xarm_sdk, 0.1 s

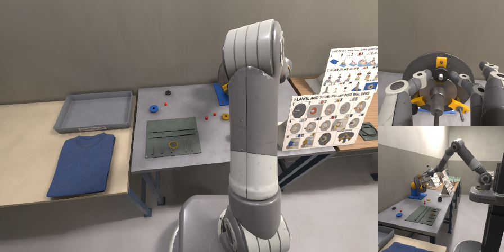R 823 -152 1171, 90 10 -42, 13 -99 4, 41, tips 0 -34 176, 30 97 175, 0 30 178, -30 97 175. Base. Head 0 54. Camera 14 157 1694, 59 0 -81, 0 -100 0
arm.set_servo_cartesian([822.6, -152.5, 1171.0, 174.1, -64.9, 12.9])
arm.set_gripper_position(230)
arm.move_thumb(0.0, -34.1, 176.0)
arm.move_index(30.3, 96.7, 175.1)
arm.move_middle(0.0, 30.4, 177.7)
arm.move_ring(-30.3, 97.0, 175.1)
base.move(0.0, 0.0, 0.0)
head.move(-0.1, 53.9)

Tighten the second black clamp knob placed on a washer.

arm.set_servo_cartesian([822.7, -152.4, 1171.9, 135.0, -53.3, 57.5])
arm.set_gripper_position(240)
arm.move_thumb(0.0, -34.4, 176.0)
arm.move_index(30.3, 113.7, 165.1)
arm.move_middle(0.0, 32.2, 177.7)
arm.move_ring(-30.3, 117.0, 163.1)
